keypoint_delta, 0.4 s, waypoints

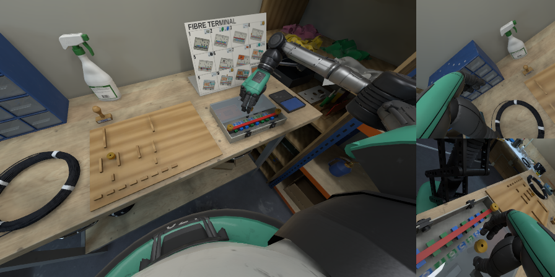R 184 394 441, 0 100 0, -67 -1 -74, 39, tips 15 20 125, 24 74 125, 6 74 125, -10 40 66, -21 39 60. L -462 61 132, 1 100 0, 45 0 -89, 96, tips 15 12 123, 21 -106 124, 4 -106 125, -13 -107 122, -28 -104 102. Base. Head -18 52. Camera 1362, 1 82 57, 100 -2 0

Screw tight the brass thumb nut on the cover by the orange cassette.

R503504500491500488510500510t500507500i499493499m500493500r500501500l500501500 L500500500 B500500500
